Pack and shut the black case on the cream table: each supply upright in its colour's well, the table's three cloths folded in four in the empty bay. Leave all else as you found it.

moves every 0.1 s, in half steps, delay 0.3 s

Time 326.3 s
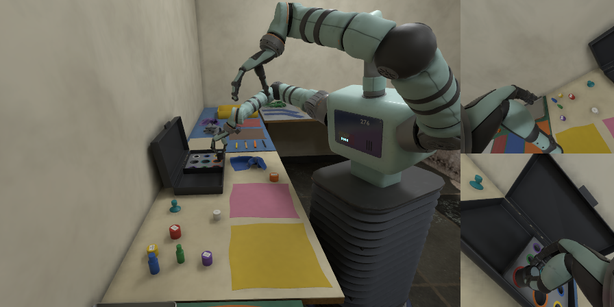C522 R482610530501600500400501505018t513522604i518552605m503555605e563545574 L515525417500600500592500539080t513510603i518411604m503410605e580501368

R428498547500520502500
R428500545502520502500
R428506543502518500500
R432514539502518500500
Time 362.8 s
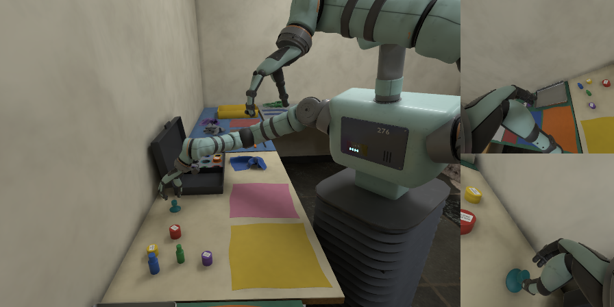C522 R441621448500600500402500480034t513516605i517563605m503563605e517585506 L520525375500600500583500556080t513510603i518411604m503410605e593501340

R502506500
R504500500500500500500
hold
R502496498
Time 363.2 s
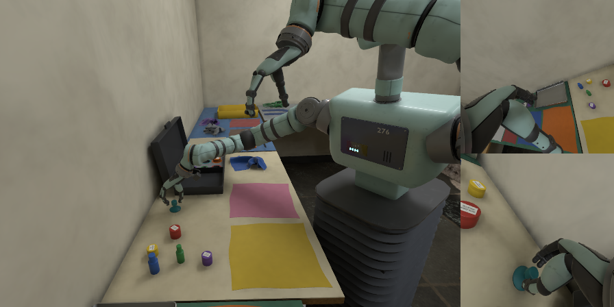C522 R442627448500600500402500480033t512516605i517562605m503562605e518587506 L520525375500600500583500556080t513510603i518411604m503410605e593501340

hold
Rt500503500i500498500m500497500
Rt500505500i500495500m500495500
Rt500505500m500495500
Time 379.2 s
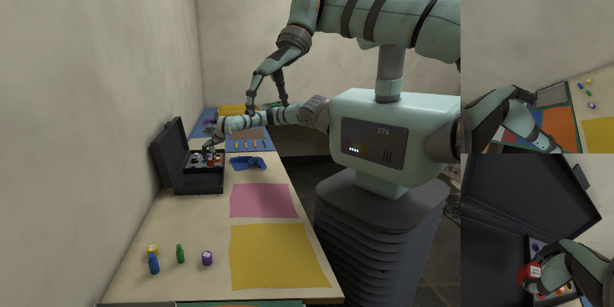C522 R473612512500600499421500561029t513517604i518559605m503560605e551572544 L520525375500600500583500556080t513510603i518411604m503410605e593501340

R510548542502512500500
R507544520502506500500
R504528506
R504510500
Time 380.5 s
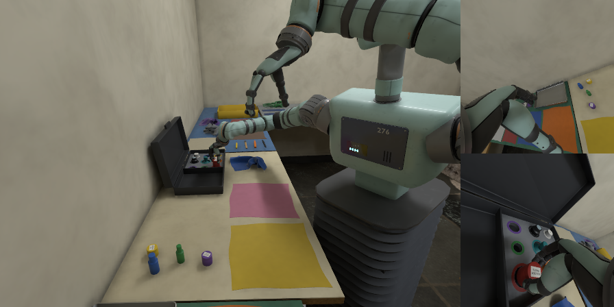C522 R477623534500600500436500577029t512517604i518558605m504560605e562577546 L520525375500600500583500556080t513510603i518411604m503410605e593501340

Rt502514497
R504496500
R504498500
R504500500
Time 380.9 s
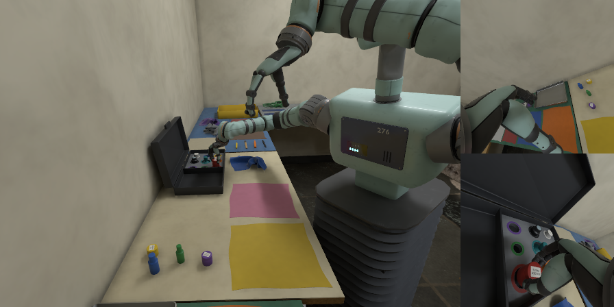C522 R477623534500600500436500577029t512517604i518558605m504560606e561577546 L520525375500600500583500556080t513510603i518411604m503410605e593501340

R502502500
R502504500
R502504500
R504506500
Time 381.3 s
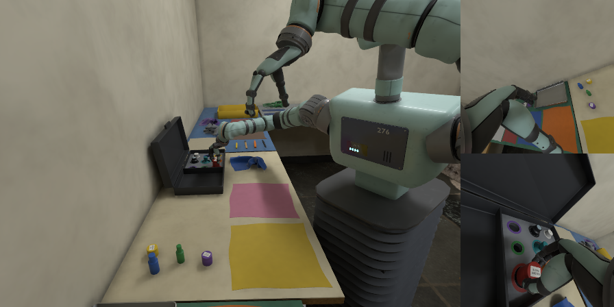C522 R477624534500600500436500577029t513517604i518559605m504559605e562578546 L520525375500600500583500556080t513510603i518411604m503410605e593501340

R504506498
R502506498
R502506500
R502504500
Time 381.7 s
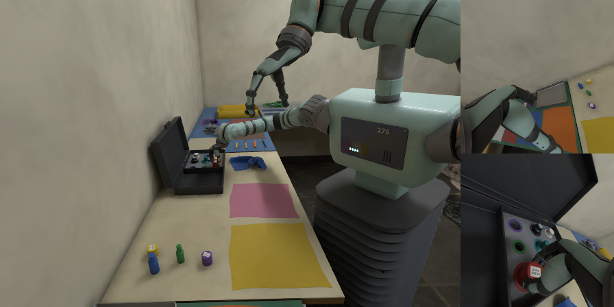C522 R477626534500600500436500577029t513517604i518559605m504559605e562578546 L520525375500600500583500556080t513510603i518411604m503410605e593501340

R504502500
R504500500
hold
hold
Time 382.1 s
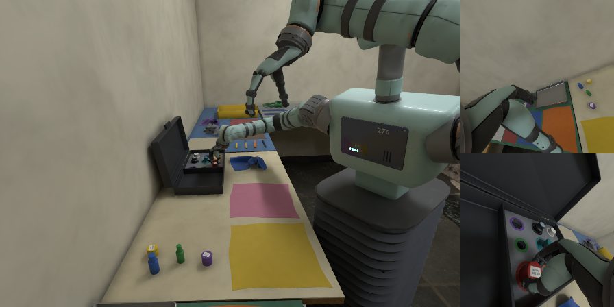C522 R477627534500600500436500577029t513517604i518559605m504559605e562579545 L520525375500600500583500556080t513510603i518411604m503410605e593501340

Rt500512498i500493499m500494499
Rt500505499i500497499m500498499
Rt500499500i500501500m500501500
Rt500499500
Rt500499500i500502500m500502500
Rt500498500i500502500m500502500
Rt500496500i500505500m500505500
Rt500495500i500506500m500506500
Rt500497500m500504500
R502496498t500499500
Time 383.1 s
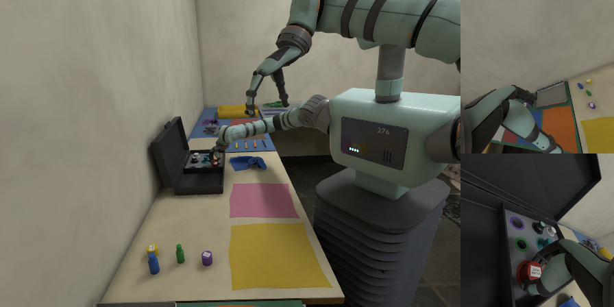C522 R477628534500600500436500577034t513515605i518561605m504562605e562580545 L520525375500600500583500556080t513510603i518411604m503410605e593501340

hold
hold
R502480500t500499500i500502500m500502500
R502462496
R503438486500498500500
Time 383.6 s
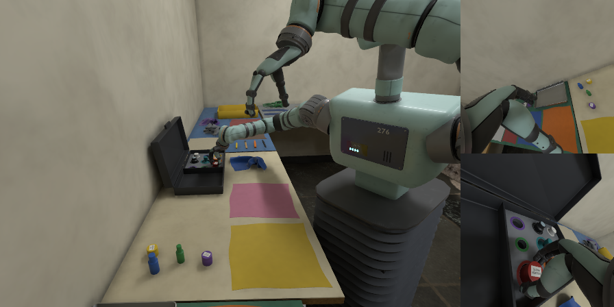C522 R477628534500600500436500577043t513511605i518567605m504567606e562580545 L520525375500600500583500556080t513510603i518411604m503410605e593501340

R497422470500494500500t500499500
R488444439500484500500
R479476413500476500500
R474492403500474500500
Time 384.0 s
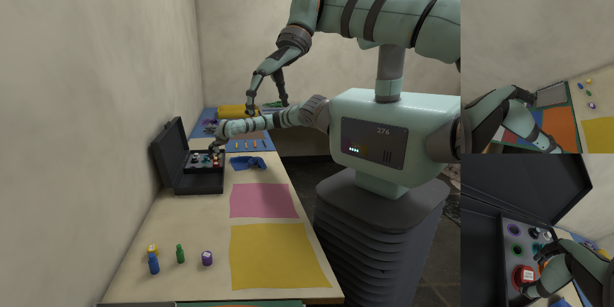C522 R477618532500600500435500576046t513510605i518568605m504569606e561577546 L520525375500600500583500556080t513510603i518411604m503410605e593501340

R472496401500474500500
R474496401500472500500
R476494401498472500500
R476494401498474500500
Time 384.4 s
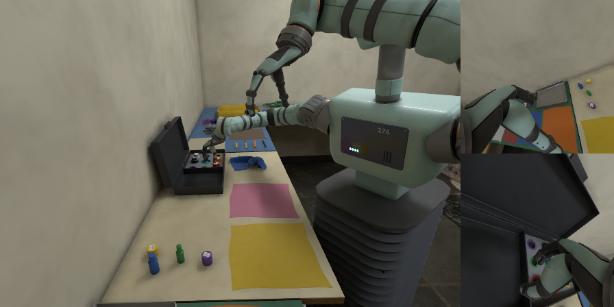C522 R472614513500600500423500564046t513510605i518568605m504569606e552573544 L520525375500600500583500556080t513510603i518411604m503410605e593501340

R474496401498474502500
R474496401498472502500
R474496399498472500500e446530444
R474498399498472500500e450538438
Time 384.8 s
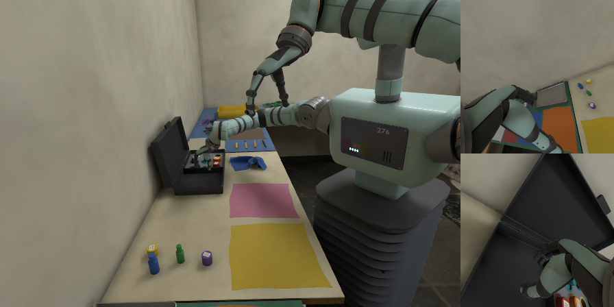C522 R466613492500600501412500547046t513510605i518568605m504569606e539571537 L520525375500600500583500556080t513510603i518411604m503410605e593501340

R474498399498472500500e453538434
R474496399498472502500
R474496399498472502500
R474496399498472500500
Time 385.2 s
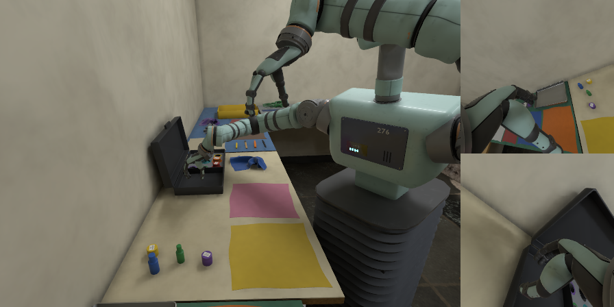C522 R460614470501600501404500528046t513510605i518568605m504569606e527576526 L520525375500600500583500556080t513510603i518411604m503410605e593501340

R474496399500472500500
R474496399498472502500
R474496399498472502500
R476498399498472502500
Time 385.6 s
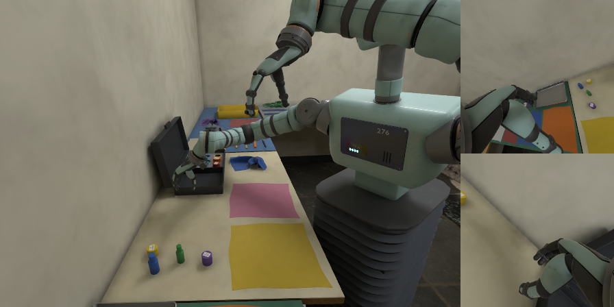C522 R453614448501600501400501508046t513510605i518568605m504569606e518582511 L520525375500600500583500556080t513510603i518411604m503410605e593501340

R476498397498472502500
R474496399500472502500
R474496399500474502500
R476498399498474502500
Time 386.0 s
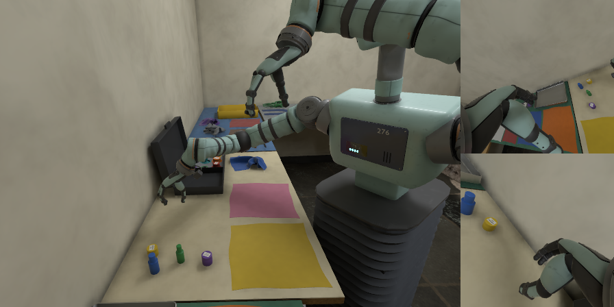C522 R447614426500600500401501487046t513510605i518568605m504569606e511584493 L520525375500600500583500556080t513510603i518411604m503410605e593501340

R476500399498472502500
R478514407498474502500
R483534421500478502500
R492554454500488502500
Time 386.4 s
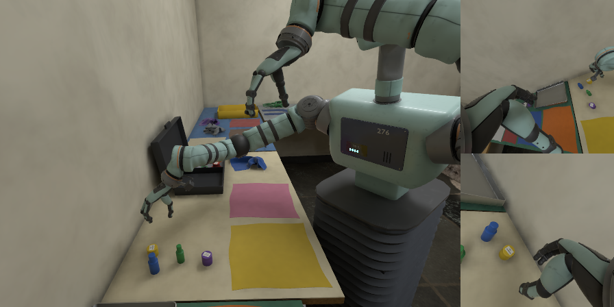C522 R441614404501600500405501467046t513510605i518568605m504569606e507582474 L520525375500600500583500556080t513510603i518411604m503410605e593501340

R501564484
R504554498
R504532500
R504512500
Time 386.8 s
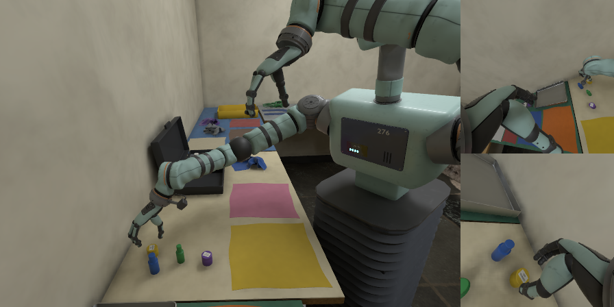C522 R437623391500600501410501456046t513510605i518568605m504569605e508579457 L520525375500600500583500556080t513510603i518411604m503410605e593501340

hold
hold
hold
hold
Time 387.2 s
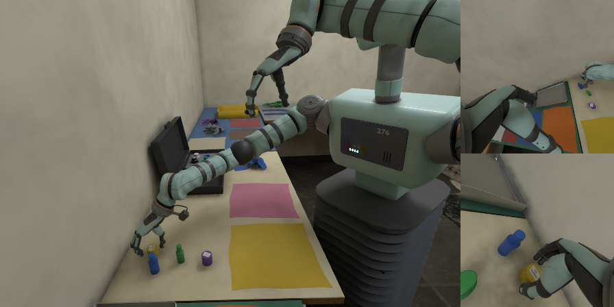C522 R437630391500600500410500456046t513510605i518568605m504569605e509581455 L520525375500600500583500556080t513510603i518411604m503410605e593501340

hold
R504496502
R506496502
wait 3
Rt500505500i500495500m500495500
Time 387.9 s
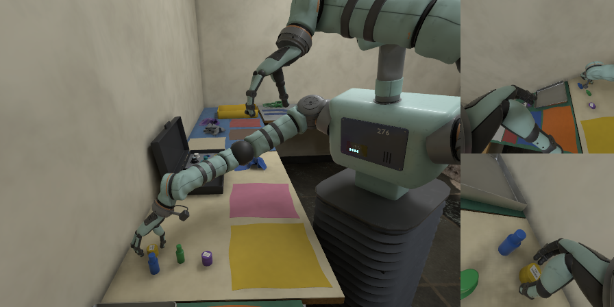C522 R437630391500600500410500456046t513510605i518568605m504569605e509582455 L520525375500600500583500556080t513510603i518411604m503410605e593501340

hold
Rt500505500i500495500m500495500
Rt500504500i500496500m500495500
Rt500504500i500496500m500495500
Rt500504500i500496500m500495500
Rt500504500i500496500m500494500
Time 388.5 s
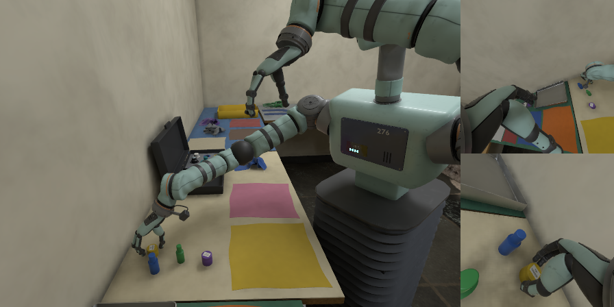C522 R437630391500600500410500456038t513513605i518564605m504565605e509582455 L520525375500600500583500556080t513510603i518411604m503410605e593501340

Rt500504500i500496501m500494500
Rt499500500i500496501m500500499
Ri500495500
Rt500503499i500498499m500497499
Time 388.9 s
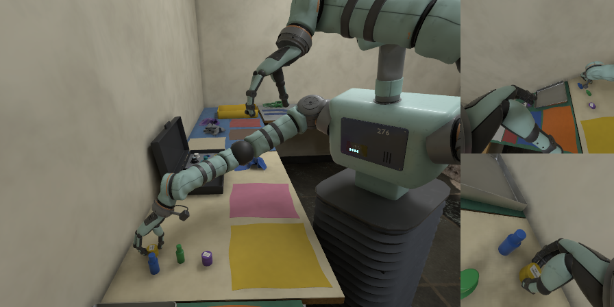C522 R437630391500600500410500456029t513517605i518560605m504559606e509582455 L520525375500600500583500556080t513510603i518411604m503410605e593501340

Rt501509498i500496498m500495499
Rt501511498i500496499
Rt501512498i499494499m500496499
Rm500495499
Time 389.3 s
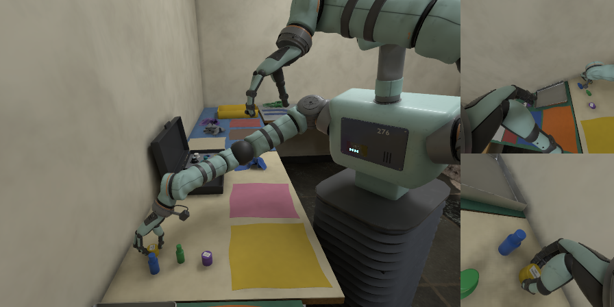C522 R437630391500600500410500456027t512517605i518556606m504558605e509582455 L520525375500600500583500556080t513510603i518411604m503410605e593501340

Rt501512498i499493498
hold
hold
R504482502
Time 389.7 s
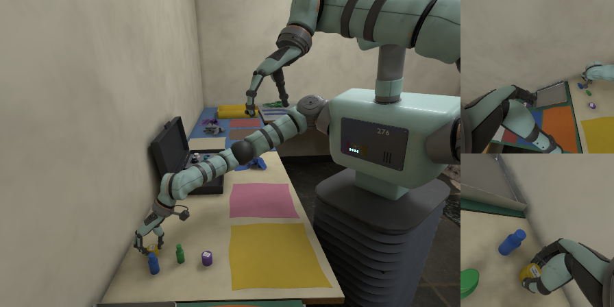C522 R437630391500600500410500456025t513519605i518556606m503557605e509582455 L520525375500600500583500556080t513510603i518411604m503410605e593501340

R504462504
R506432510
R509414520500502500500
R514434551500508500500
